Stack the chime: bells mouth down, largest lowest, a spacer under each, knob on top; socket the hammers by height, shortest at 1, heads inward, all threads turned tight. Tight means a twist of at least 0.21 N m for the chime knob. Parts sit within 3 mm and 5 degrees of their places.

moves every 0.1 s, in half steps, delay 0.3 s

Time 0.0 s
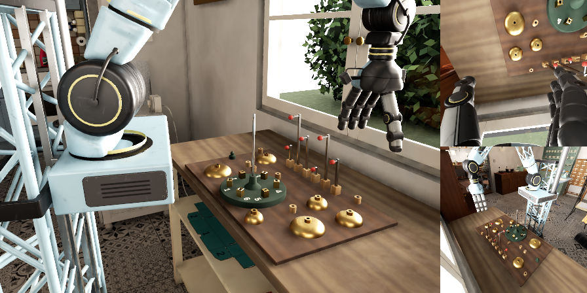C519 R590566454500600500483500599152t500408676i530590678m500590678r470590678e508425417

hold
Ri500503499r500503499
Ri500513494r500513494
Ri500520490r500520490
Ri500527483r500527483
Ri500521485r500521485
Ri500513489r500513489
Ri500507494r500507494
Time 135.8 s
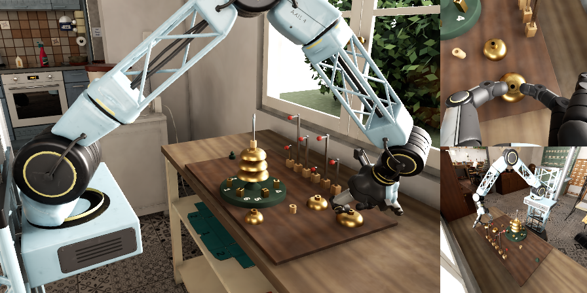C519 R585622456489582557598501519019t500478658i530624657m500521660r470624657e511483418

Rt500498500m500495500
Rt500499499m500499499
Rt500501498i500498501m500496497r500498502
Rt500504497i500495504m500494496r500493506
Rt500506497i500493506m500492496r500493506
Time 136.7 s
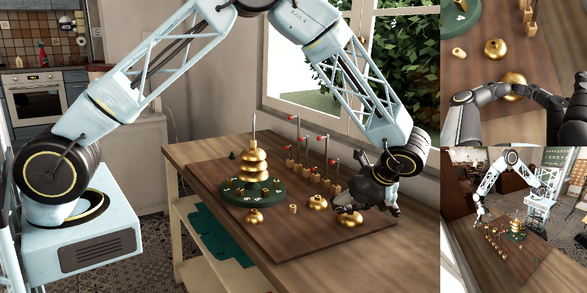C519 R585622456489582557598501519001t500484656i530617663m500509657r470617663e511483418

Rt500502500i500494504r500495503
Rt500502500m500498500r500495503
R500498500t500502500i500497502r500495503
R500496500i500497502
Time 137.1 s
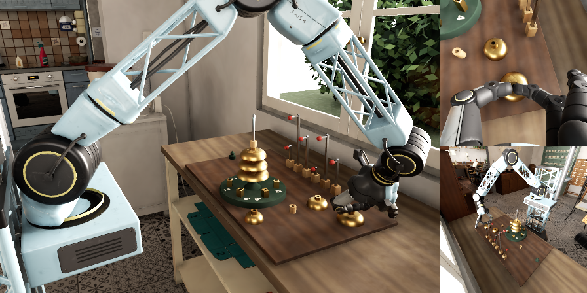C519 R585622456489582557598501519000t500486656i530608670m500508658r470609669e511483418

R500494500
R500492500t500502499m500498499r500498501
R500492500t500503500i500498501m500497499r500496502
R500490500t500503499i500497502m500496498r500494503
R500490500t500504499i500496502m500495498r500494503
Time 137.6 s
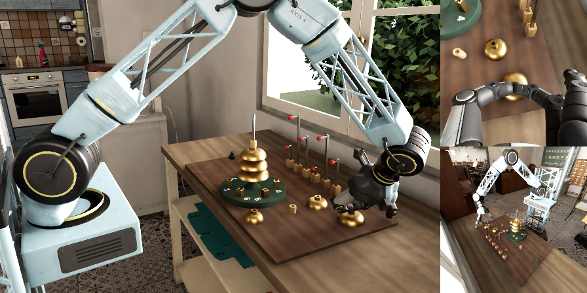C519 R585622456489582557598501519000t500487657i530605672m500508658r470605671e511483418

R500492500t500504498i500496502m500494497r500495503
Rt500503499i500495502m500496498r500492503
Rt500501500i500497501m500499500r500498501
Rt500499500i500502498r500506497
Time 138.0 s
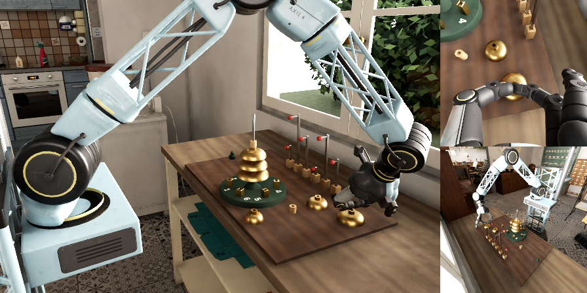C519 R585620456489582557598501518000t500488657i530601674m500507658r470599674e510482418

Rt500500499i500507496m500499500r500511494
Rt500500499i500509495r500511494
Ri500508496r500508495
R501496496i500506497m500500499r500506497
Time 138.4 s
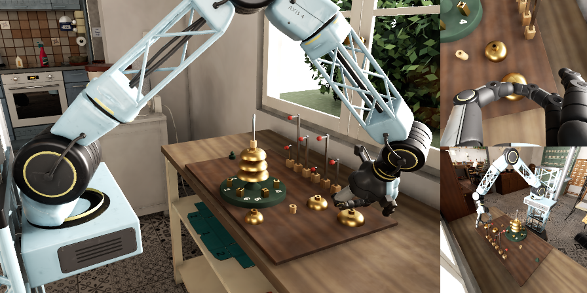C519 R585619456489582557598501519000t500487657i530599674m500508659r470598675e510482418

R501490487t500496500i500509494m500505500r500509494
R502484477t500491501i500513490m500511501r500514490
R500480473t500490501i500514489m500512501r500513490
R502482477499500499500m500509501r500510492
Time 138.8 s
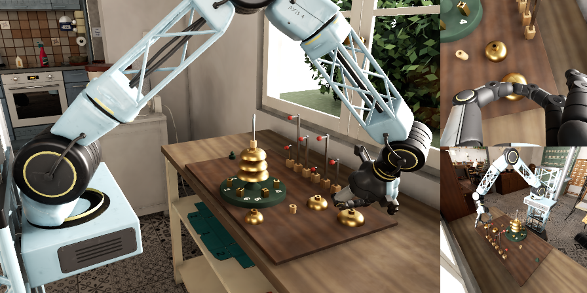C519 R585619455489582557598501519000t500487657i530609669m500508659r470609668e510482418

R502488486
R501494493
R501498496
hold
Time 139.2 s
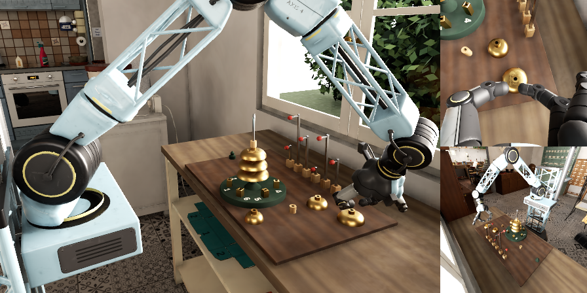C519 R585616451489582556598500518019t500478658i530624658m500520660r470623658e508480416

R500498500
hold
hold
R500506508
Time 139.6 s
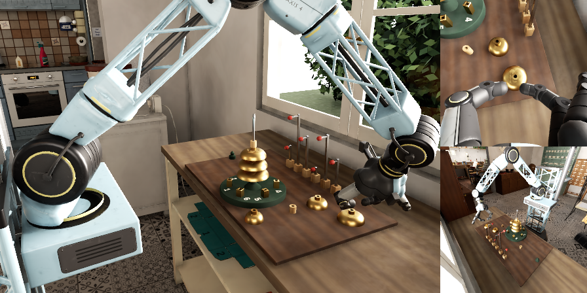C519 R585615450489582556598500518021t500477658i530624657m500521660r470624657e508480416

R501514517
R501524525
R501530528501500499500
R502526524
R499520516
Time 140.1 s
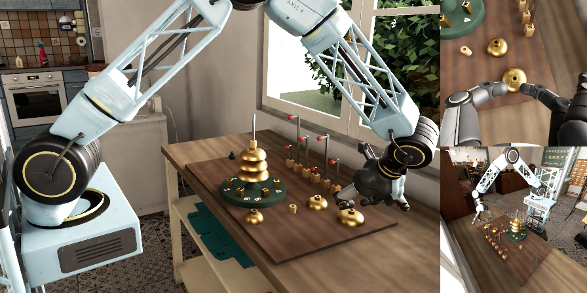C519 R586618453489582556598500519021t500477658i530624657m500521660r470625657e509481417

R499510507
R499504504
hold
R500500500
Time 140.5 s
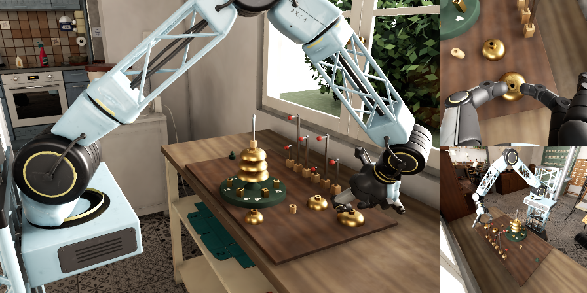C519 R586622456490582557598500519021t500477658i530624657m500521660r470625657e511483418

R500500500
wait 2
Rt500505500m500496500
Rt500507500m500495500
Rm500495500
Rm500495500
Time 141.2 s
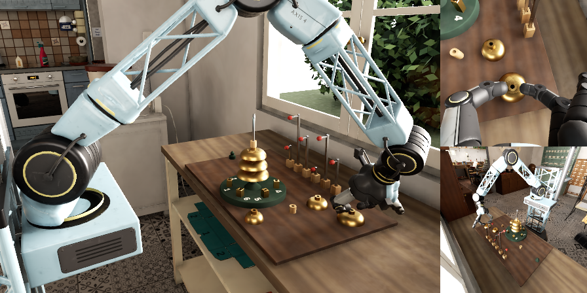C519 R586622457490582557598500519021t500477658i530624657m500521660r470625657e511483418

Rt500498500m500495500
Rm500495500
Rt500500499m500498499
Rt500503498i500496503m500496497r500496503
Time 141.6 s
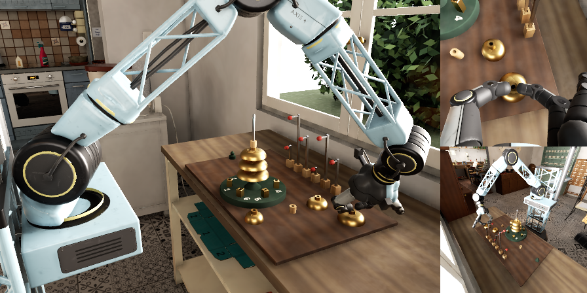C519 R586622457490582557598499519009t500482658i530624657m500514660r470625657e511483418

Ri500494505r500494505
Rt500504499i500494505m500496498r500494505
Ri500494505m500497499r500495504
Rt500504499i500493505m500496499r500493505
Rt500504499i500492505m500496499r500493505
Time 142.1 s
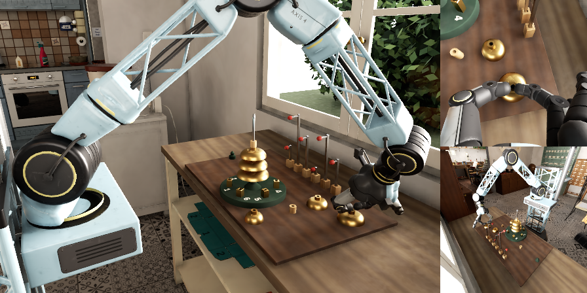C519 R586622457490582557598500519004t500483657i530620661m500510658r470620660e511483418

Rt500501502i500509492m500501503r500509493
Rt500503502i500512491m500500503
Rt500504501m500499502
Rt500502500m500500501
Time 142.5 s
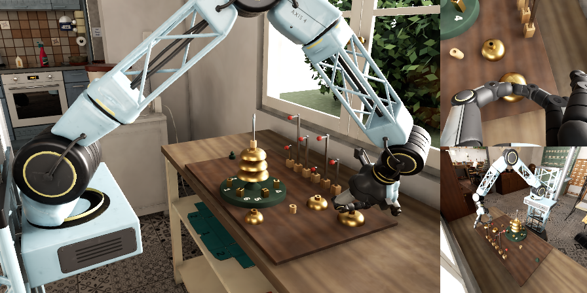C519 R586622457490582557598500519000t500486656i530612666m500507658r470613666e511483418

Rt500503498i500498502m500494497r500498502
Rt500506496i500493506m500489493r500494505
Rt500507495m500487492r500493506
R500498500t500502497i500497502m500494495r500497503
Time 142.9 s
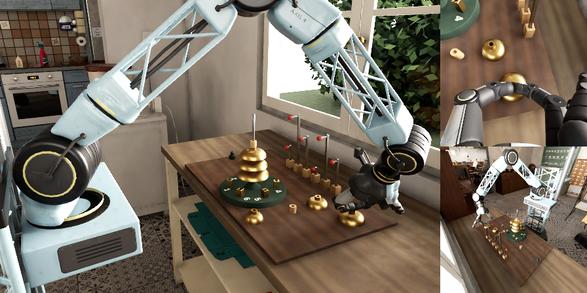C519 R586622456490582557598499519000t500488658i530624657m500508660r470624657e511483418

R500494500t500493499i500503497m500507499r500503498
R500486497493500499500t500487501i500506495m500515501r500505495
R501482496483500498500m500515502r500505496
R500480497473500494500
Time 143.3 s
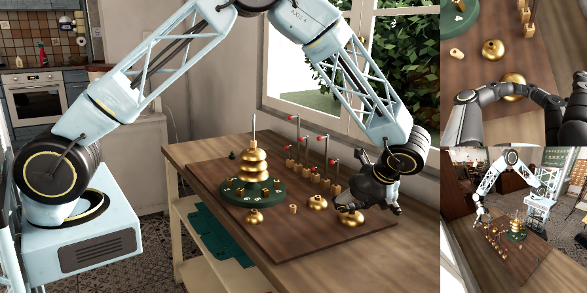C519 R586621457490582557598500519000t500487656i530619661m500508658r470620661e511483418

R500480497467500494500i500501499
R501480496466500493500m500501500
R503482494467500494500
R501488496476500494500
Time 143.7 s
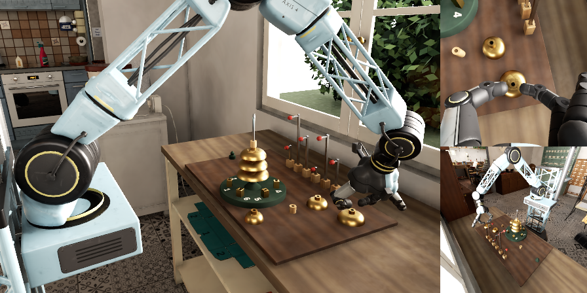C519 R586618455492590543598500518022t500476658i530624657m500522660r470625657e506478426

R501492499484500496500t500501500
R501496499
hold
R499500499497500500500
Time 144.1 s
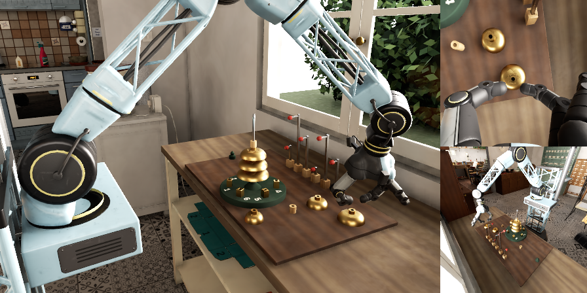C519 R586616454495596528598499518023t500476658i530625657m500522660r470625657e500475435

R499500499
hold
hold
hold
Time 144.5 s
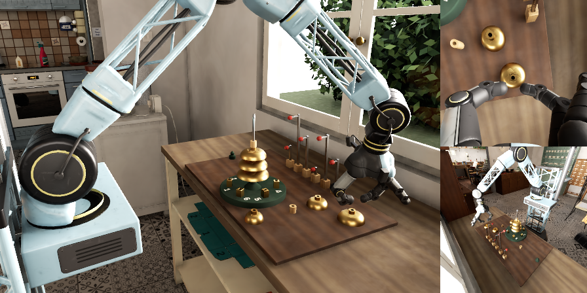C519 R586616454495597526598500518022t500476658i530625657m500522660r470625657e500475436

hold
R500510506
R500518508
R498530511
R499532510
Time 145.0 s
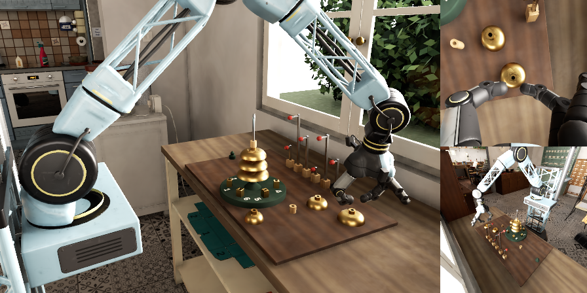C519 R586616454495597526598500518022t500476658i530625657m500522660r470625657e500476436

R499526507
R500516506
hold
R499504501
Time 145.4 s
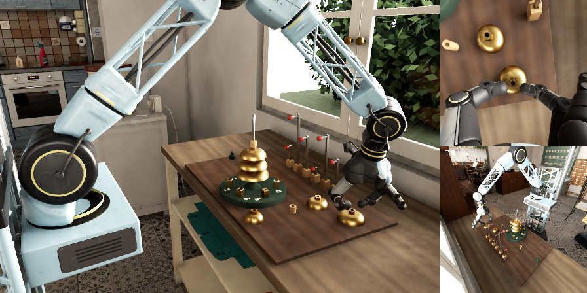C519 R586622456495597526598500518022t500476658i530625657m500522660r470625657e503478437

R500502500
hold
hold
R500500500t500501500m500498500
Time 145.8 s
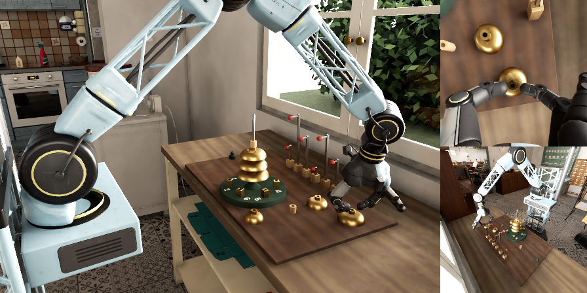C519 R586623457495597526598500518022t500476658i530625657m500522660r470625657e503479437

R499502501t500505500m500495500
Rm500495500
Rm500495500
Rt500503500m500495500
Rt500498500m500495500
Rm500495500
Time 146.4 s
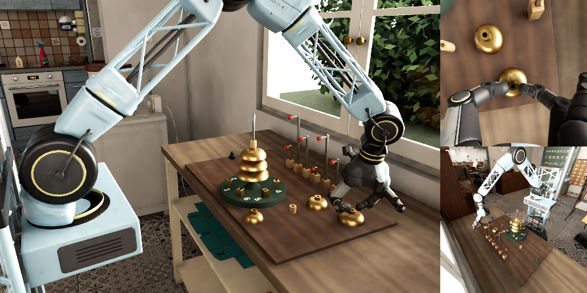C519 R586623457495597526598500518014t500480658i530625657m500518660r470625657e503479437

Rt500501499m500497498
R500500500t500505498i500495505m500494496r500495504
Rt500508496i500493506m500489493r500493506
Rt500509496i500493506m500488493r500493506
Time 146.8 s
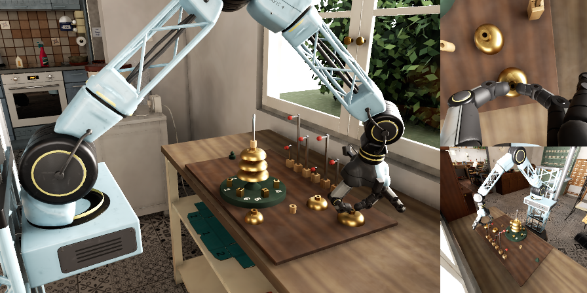C519 R586623457495597526598500518010t500480658i530625657m500514661r470625657e503479437

Rt500510495i500492506m500486492r500492506
Ri500492506r500492506
Ri500492506r500492506
Ri500492505r500492505
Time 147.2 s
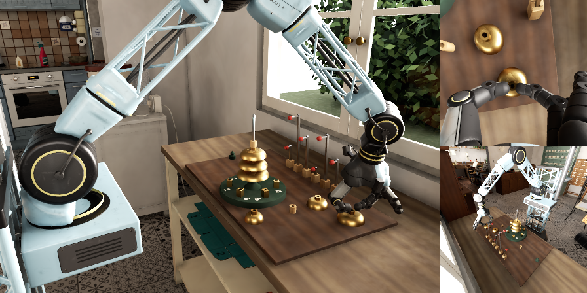C519 R586623457495597526598500518010t500480658i530618663m500514660r470618663e503479437

Ri500492505r500492505
R500498500i500493504r500493504
R500496500i500493504r500493504
R500494500
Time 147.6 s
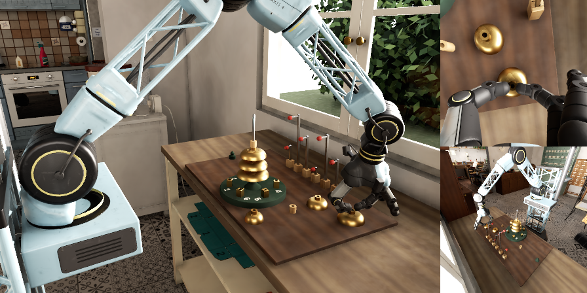C519 R586623457495597526598500518010t500481658i530608670m500514660r470608670e503479437

R500492500t500509495i500496502r500495502
R500490500
R500490500i500498501r500497501e493496507
R500488500i500497501r500497501
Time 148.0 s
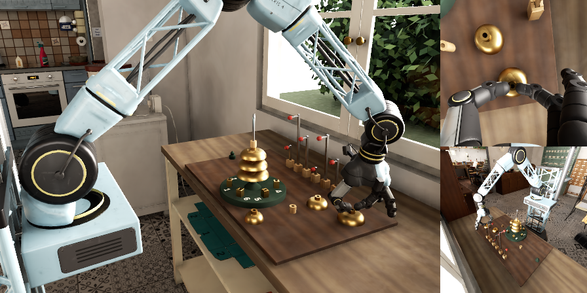C519 R586623457495597526598500518010t500481658i530600674m500514661r470600674e503479437

R500490500
hold
Ri500498501
hold
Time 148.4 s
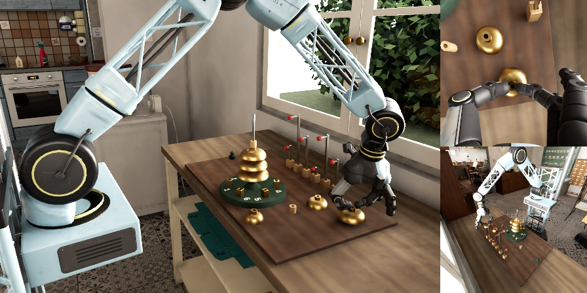C519 R586621457495597526598500518010t500481658i530597676m500514661r470596676e502478438

hold
R500492497
R500482497
R494466500
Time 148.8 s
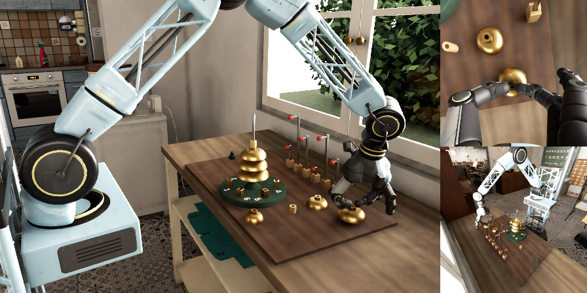C519 R586620457495597526598500518010t500481658i530595677m500514661r470595676e502478438

R486450506
R471434520
R462424533
R451418544499498501500
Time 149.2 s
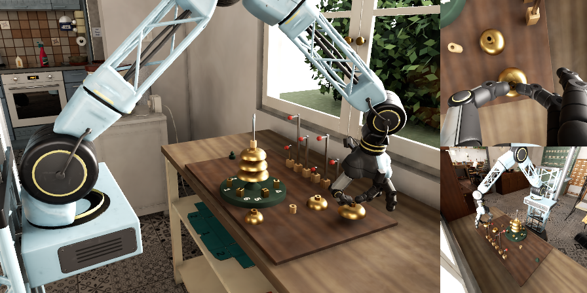C519 R585615457495596526598500518010t500481658i530595677m500514661r470595676e498474438

R450416549
R444416552
R441418555
R439420558
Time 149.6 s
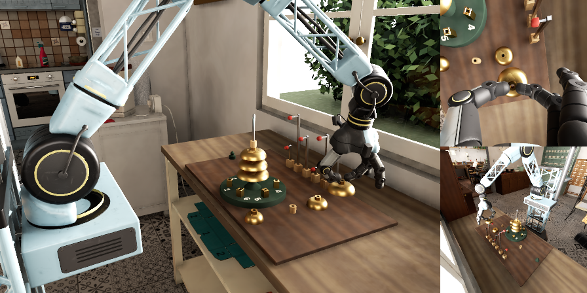C519 R576599465495597525598500519010t500481658i530595677m500514660r470595676e486465438

R437422559
R439422558
R439422558
R439422558
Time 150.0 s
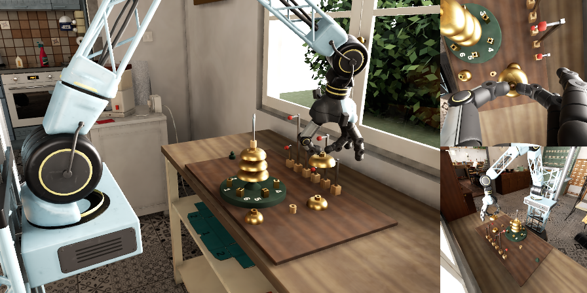C519 R564583476495597525598500519010t500481658i530595677m500514660r470595676e470456438

R437424559
R432430559500500503500
R427436558
R431446551
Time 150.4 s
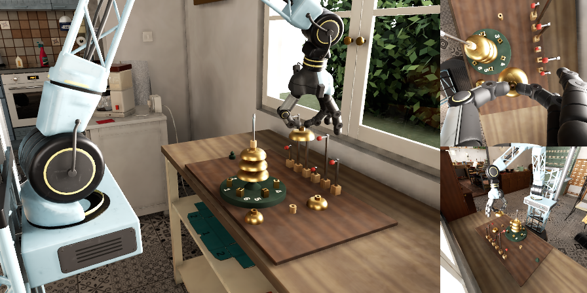C519 R551567488495597525598500519010t500481658i530594677m500514660r470595676e457449436

R441458541
R459474527
R475486515
R489494506
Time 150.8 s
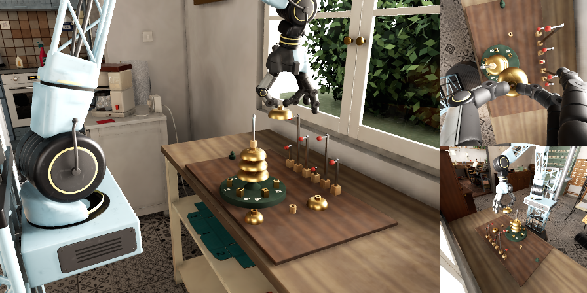C519 R538556498495597525598501519010t500481658i530594677m500514660r470595676e446445432

R496496502
R499496501
hold
hold
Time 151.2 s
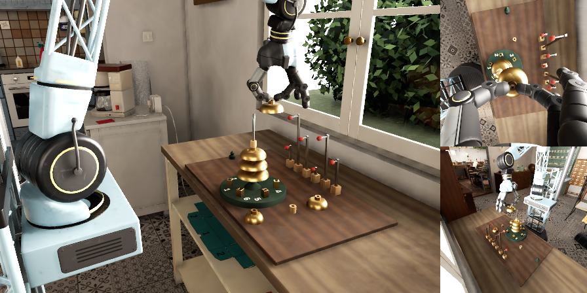C519 R534554500494597525598501519010t500481658i530594677m500514660r470595676e444444431

hold
Rm500487493
hold
hold
R492500500
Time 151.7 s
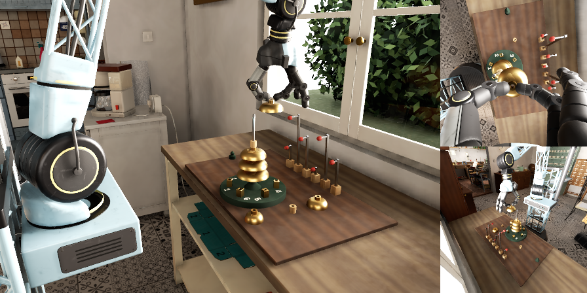C519 R534554500494597525598501519010t500481658i530594677m500514660r470595676e444444431

R482500499
R465498500
R453500500
R450506501
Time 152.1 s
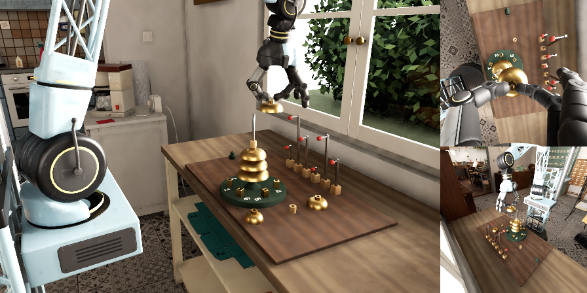C519 R533554500494597525598501519010t500481658i530594677m500514661r470595676e443444431

R458514502
R473522500501500501500
R483526501
R493524499
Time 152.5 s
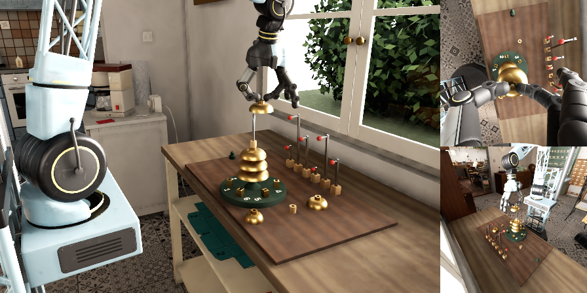C519 R524555501494597525598501519010t500481658i530594677m500514661r470595676e438442427

R496520499500500500500
R499514499
R500510500
hold
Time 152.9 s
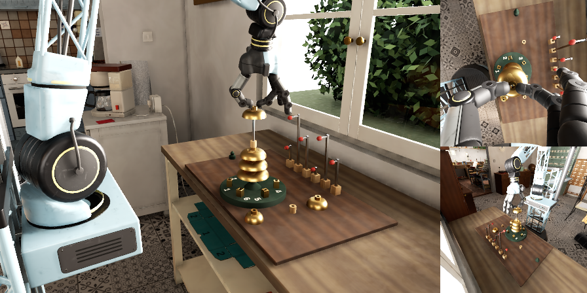C519 R521560501494596526598501519010t500481658i530594677m500514661r470595676e438442427

R500502500
hold
R500500500
R500500500
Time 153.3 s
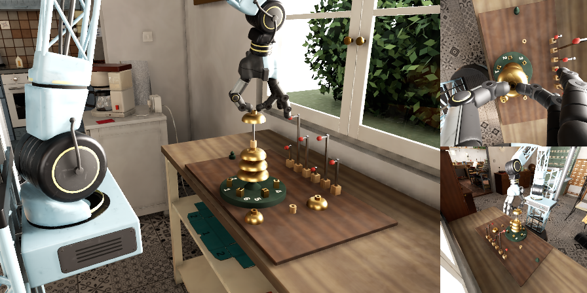C519 R521562501494596526598501519010t500481658i530594677m500514661r470595676e439443428

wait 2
R500504500
R500512500
R500532500
R500550500
R500564500
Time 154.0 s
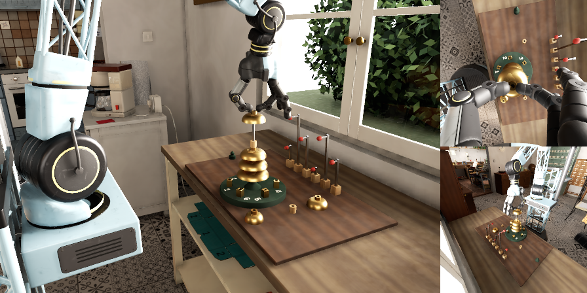C519 R521563501494596526598501519010t500481658i530594677m500514661r470595676e439443428

R500566500e521510530
R500560500
R500546500
R500528500
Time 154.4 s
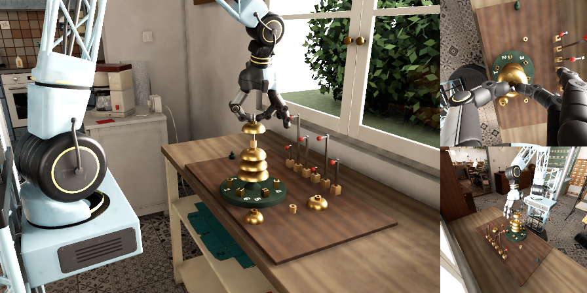C519 R521573501494596526598501519010t500481658i530594677m500514661r470595676e443445433

R500518500
R500508500
hold
R500500500
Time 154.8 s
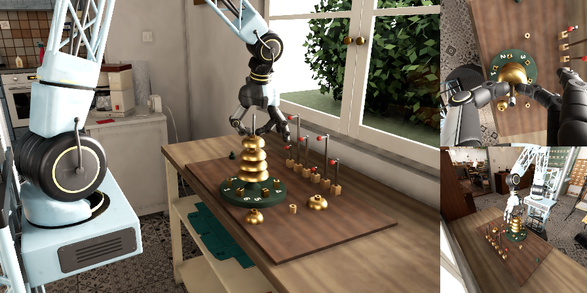C519 R521582501494596526598501519010t500481658i530594677m500514661r470595676e446446436

hold
hold
Rt500507496m500490495
R500500497t500502499m500496499
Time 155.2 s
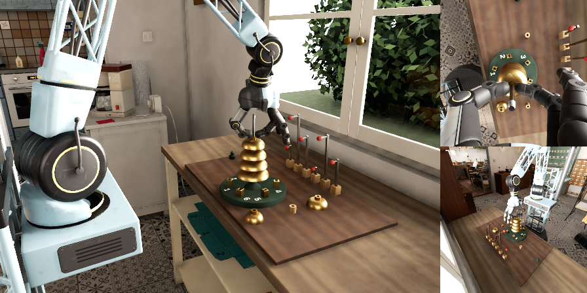C519 R521583501494596526598501519010t500481658i530594677m500514661r470595676e446446436

Rt500499500m500501500
hold
Rt500499500m500502500
Rt500497500i500509496m500504500r500508496
Rt500494500i500517491m500507500r500519490
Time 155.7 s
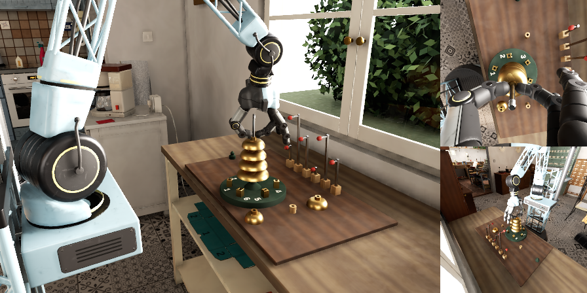C519 R521583500494596526598501519011t500480658i530594677m500514661r470595676e446446436

Rt500492500i500517490m500509499r500520488
Rt500493500i500514490m500508499r500517488
Rt500496500i500512491r500512491
Ri500511491r500508493
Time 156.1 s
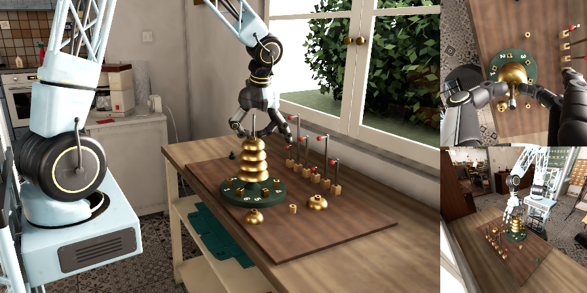C519 R521583500494596526598501519019t500477658i530606671m500519661r470608670e446446436

Ri500508494r500504496
R500498500r500501499
R501494499i500502498r500503497
R501490499r500503497
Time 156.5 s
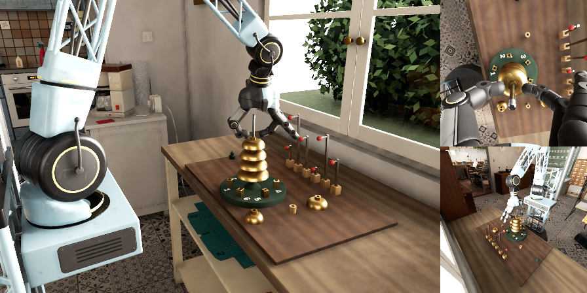C519 R521583500494596526598501519031t500471658i530622659m500526660r470621660e446446436

R500484500499504499500r500505496
R499482513497508497500r500503497
R495490541494512497500
R490506570491516498500r500505496
